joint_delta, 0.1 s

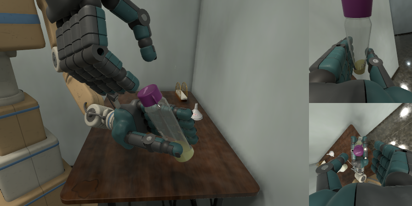R joints 65 -6 59 22 -93 115, 710 86 390, 29 40 -87, 11 -92 -38, 79, tips 0 -54 181, 43 51 184, 14 51 184, -14 51 184, -43 51 184. L joints 25 -5 48 -151 -30 -142, 761 168 219, 99 10 13, 14 -92 -36, 42, tips 0 31 195, 43 -36 198, 14 -37 198, -14 -37 198, -43 -36 198. Torso joints 626. Camera 963 -137 459, -60 70 -40, 75 66 2

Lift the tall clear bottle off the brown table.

R499501501503500501501t500499499i500500499m500500499r500500499l500500499 L509498488481504509485t500398439i500564480m500564481r500564481l500564480
